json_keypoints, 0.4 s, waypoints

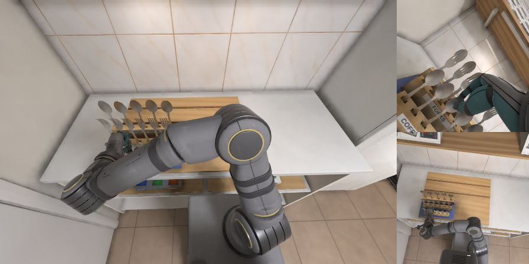R 295 374 166, 50 -10 -86, 87 8 49, 0, tips 13 30 104, 14 45 106, 5 37 59. Base. Head -2 53. Camera 13 157 596, 60 -2 -80, -3 -100 0
{"arm": {"points": [234.6, 386.2, 269.7, 285.9, 373.0, 161.5, 303.2, 374.5, 171.4], "thumb": [13.0, 30.2, 104.5], "index": [13.6, 45.5, 105.6], "middle": [5.4, 36.5, 59.3]}, "base": [0.0, 0.0, 0.000], "head": [-0.034, 0.927]}

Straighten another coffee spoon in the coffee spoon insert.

{"arm": {"points": [234.2, 387.4, 267.7, 285.6, 374.2, 159.6, 302.9, 375.7, 169.5], "thumb": [13.2, 32.0, 103.6], "index": [13.9, 43.7, 104.7], "middle": [5.4, 36.5, 59.1]}}
